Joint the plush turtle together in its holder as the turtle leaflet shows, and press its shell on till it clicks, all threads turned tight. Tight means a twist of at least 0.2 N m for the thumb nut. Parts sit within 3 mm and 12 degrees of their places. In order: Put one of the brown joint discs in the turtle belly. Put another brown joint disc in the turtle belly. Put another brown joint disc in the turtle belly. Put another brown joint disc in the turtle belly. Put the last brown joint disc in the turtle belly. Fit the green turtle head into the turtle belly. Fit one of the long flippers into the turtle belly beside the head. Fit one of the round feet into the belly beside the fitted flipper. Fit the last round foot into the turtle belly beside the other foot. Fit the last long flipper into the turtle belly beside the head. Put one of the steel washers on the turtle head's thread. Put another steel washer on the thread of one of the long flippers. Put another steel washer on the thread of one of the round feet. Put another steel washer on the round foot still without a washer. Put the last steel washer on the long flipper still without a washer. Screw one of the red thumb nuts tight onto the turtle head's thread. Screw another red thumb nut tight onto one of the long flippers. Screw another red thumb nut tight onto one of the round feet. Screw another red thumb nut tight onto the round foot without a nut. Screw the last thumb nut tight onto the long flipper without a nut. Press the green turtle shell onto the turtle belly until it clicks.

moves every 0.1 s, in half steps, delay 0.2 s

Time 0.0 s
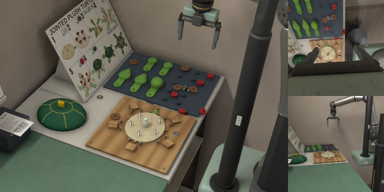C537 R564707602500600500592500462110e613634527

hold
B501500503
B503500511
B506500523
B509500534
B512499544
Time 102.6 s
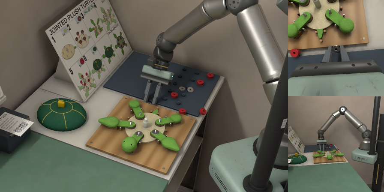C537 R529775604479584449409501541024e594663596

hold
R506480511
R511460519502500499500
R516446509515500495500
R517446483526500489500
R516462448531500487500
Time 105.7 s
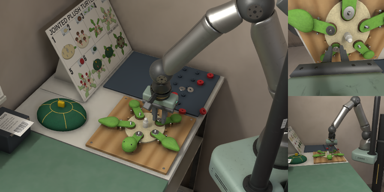C537 R537768571505599515409498541022e592641548

R499494498488500515500
R502498499488498515500
R500500500490498514500
R500502500490500514500
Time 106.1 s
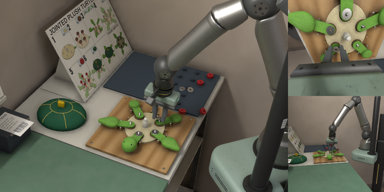C537 R537766570496600508409493541022e597639550

R500502500488500515500
R500506500
R500512500497500503500
hold
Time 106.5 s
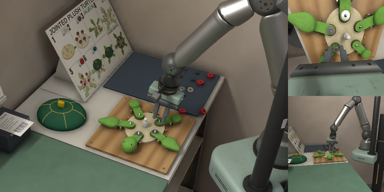C537 R537766570485599500410487541022e601639554

R500512500
hold
hold
R499508498
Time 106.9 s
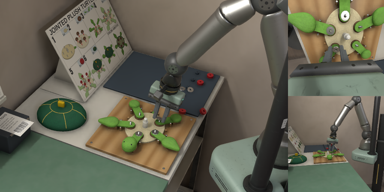C537 R536766570484599500410486542022e601639554

R499506496
R499504496501500497500
R498504494503500497500
R498504494511500494500
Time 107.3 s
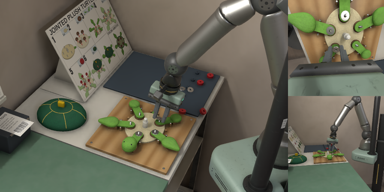C537 R536766570486599501410486542022e601639553

R499504496516500490500
R499504498519502489500
R500504500521502488500
R500502500521502488500
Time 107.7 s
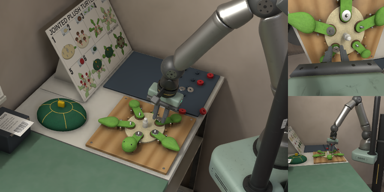C537 R536766570492599512410487541022e597639548

R501502502521502488500
R501500504523502488500
R499500503523502488500
R501506502516500492500
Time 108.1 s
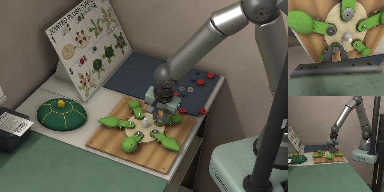C537 R537767570501596528409489540022e592641541

R501510502
R501508502
hold
hold
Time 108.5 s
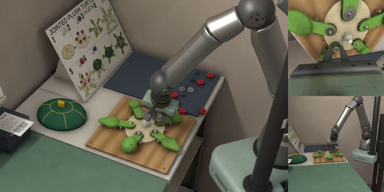C537 R537767570504593535409489539022e590642539

R501502502
R501496502
hold
R501500502
R500506500
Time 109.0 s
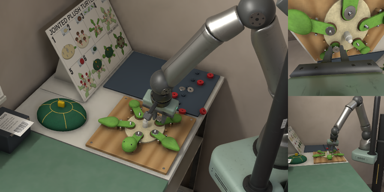C537 R537767571504594535409489539022e590642539

R500510500
hold
hold
hold
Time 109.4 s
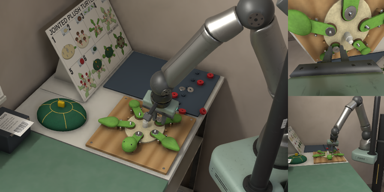C537 R537768571504594535409489539022e589642539

R501502502496502495500
R501502502492502490500
R500504500488502489500
R502504499483502495500
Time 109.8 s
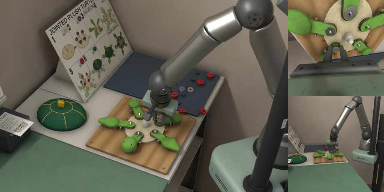C537 R537768571508594532409494540022e588643541

R500504500480500503500
R500502500475500509500
R500502500474500511500
R500502500476500511500
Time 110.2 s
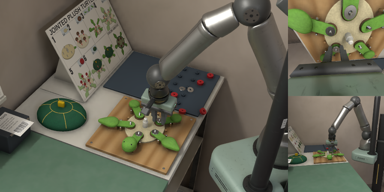C537 R537769571507598518409499541022e590643547

R500504500477500508500
R500502500481500507511
hold
hold
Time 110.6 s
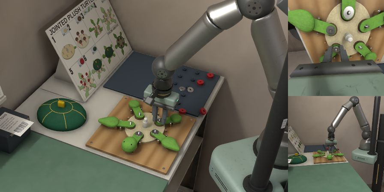C537 R537769571501600501409500541033e593642554

hold
hold
hold
R501474502500502500505
R503450509500506500500
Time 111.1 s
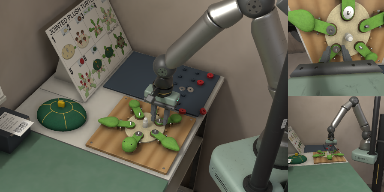C537 R537770571500600500409500541033e593642555

R517456541500522500500
R531478576500540500500
R540494594500550500500
R543502597500550500500e503504520
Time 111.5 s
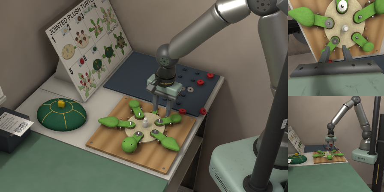C537 R540761580500600500417500556038e600639555

R541506598500550500500
R540506596500550500500
R543506597500550500500
R541506598500550500500
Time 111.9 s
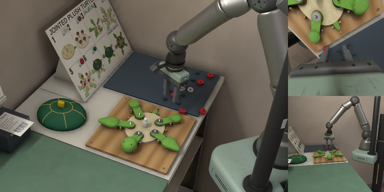C537 R551762604500600500449500586038e600640560

R541506598502548499500
R539508592502546499500
R531516570500538500500
R519524546500528500500
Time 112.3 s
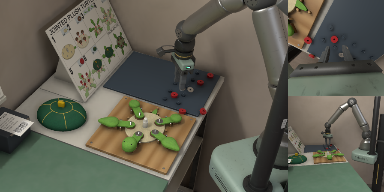C537 R559764622500600500479500598038e599644569

R507516521502514499500
hold
R500500500
R500500500500500500500
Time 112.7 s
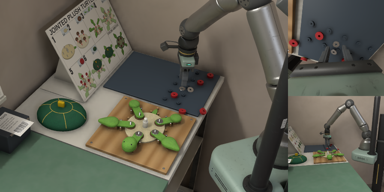C537 R561767629500600500492500600038e597646573

R500504500
R500520500
R500536500
R500538500
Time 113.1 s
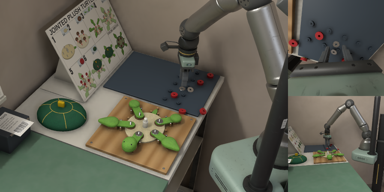C537 R561769629500600500492500600038e596647574

R500532500
R500520500
hold
hold
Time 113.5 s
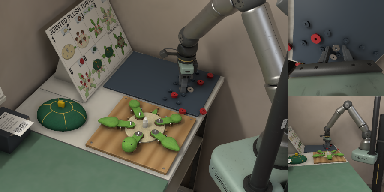C537 R561775629500600500492500600038e594650577

R500502500500500500462
hold
hold
hold
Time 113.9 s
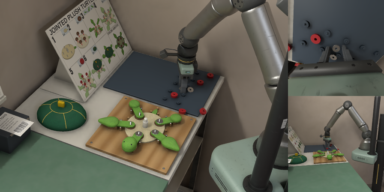C537 R561775629500600500492500600022e594650577

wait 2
R499474498
R493450492500502500500
R471448466500510500500
R448464438500516500500e490482446
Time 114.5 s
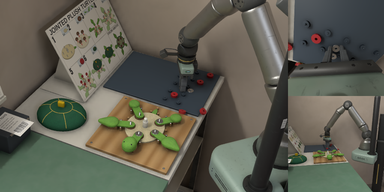C537 R561771629500600500492500600022e596647574

R437478423500520500500
R433486418500520500500
R431488418500520500500
R431488418498520501500
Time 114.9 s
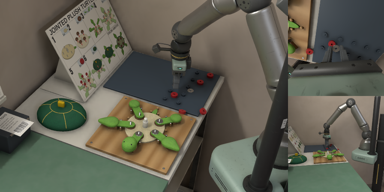C537 R548764612500600501507499600022e593644563

R431490418498518501500
R431490418500518500500
R433488418500520500500
R434490421500520500500
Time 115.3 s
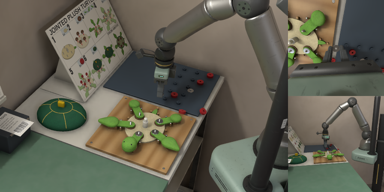C537 R534762597500600500520500598022e589644554

R446498436500516500500
R463504456498510501500
R482504479
R494502494501502502500
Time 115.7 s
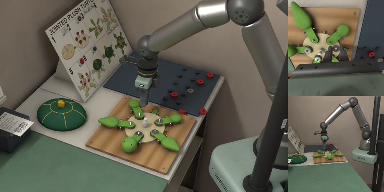C537 R521760581501600501533499595022e584646548

hold
R500500500500500500500
hold
R500504500
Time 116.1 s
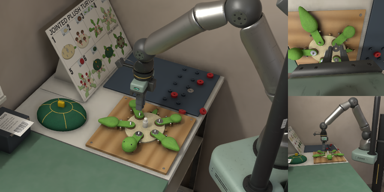C537 R520761579500600500534500594022e584646548

R501518502
R501532502
R500532500e480512498
R500522500
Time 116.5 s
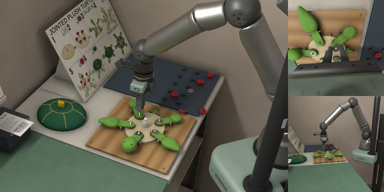C537 R520763579500600500534500594022e582647548

R500510500
R500504500
hold
hold
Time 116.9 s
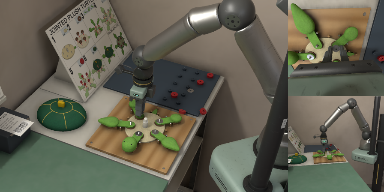C537 R520768579500600500534500594022e580649548

R500508500
R500514500500500500510
R500510500
hold
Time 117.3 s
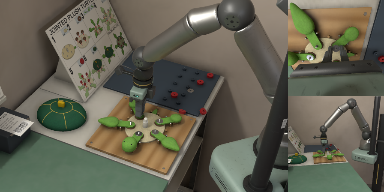C537 R520769579500600500534500594032e579649548

hold
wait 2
R501476502500500500506
R505454507500502500500
R528456524505514502500
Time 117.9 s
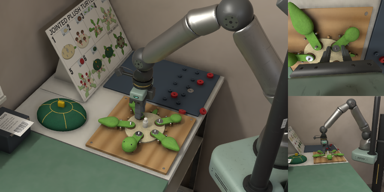C537 R520769579500600500534500594032e580649548

R552474545510524505500
R569488556512530509500
R573500563512532509500
R574504565512530509500
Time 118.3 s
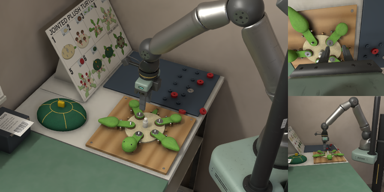C537 R528761586497600505546497589038e589643547

R573506563510530509500
R575504563510530509500
R573504563510530509500
R573504561510530511500
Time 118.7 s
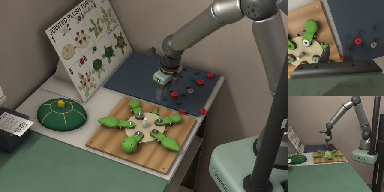C537 R546762602492598515568494573038e597639549

R573504563508530512500
R573504563508530512500
R570506560508528512500
R551514548506522511500
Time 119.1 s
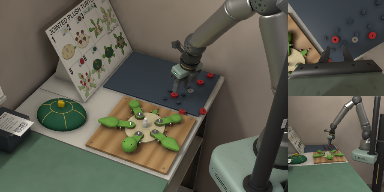C537 R560763614488597523582497558038e603638553

R529520534505516509500
R512516517
hold
R500500500500502500500
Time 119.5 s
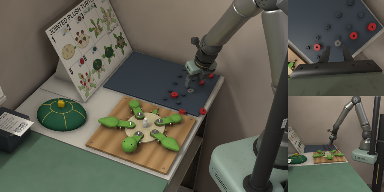C537 R570766624485594529590501544038e605638559

hold
hold
R498506505487498494500e480510509
R496514508474498488500
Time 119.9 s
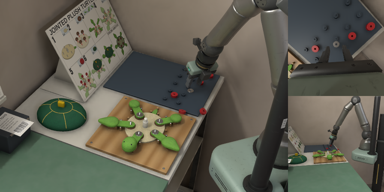C537 R570766624485594530590501544038e604638559

R493516509471500485500
R497514510471500485500
R496518508474500488500
R499522504480500490500
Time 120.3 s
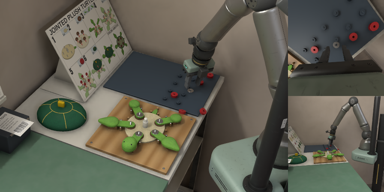C537 R569769626494599513590500544038e596643565

R499526503489500493500
R498526501
R500516500
hold
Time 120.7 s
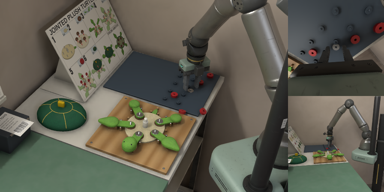C537 R569774627500600500590500544038e591648571

R500502500
R500502500500500500462
hold
hold
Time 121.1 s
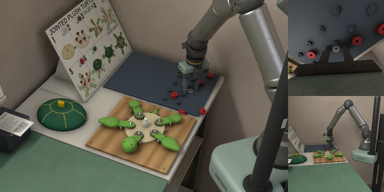C537 R569775627500600500590500544038e591648571

R502504499500500500519
R500504500
hold
hold
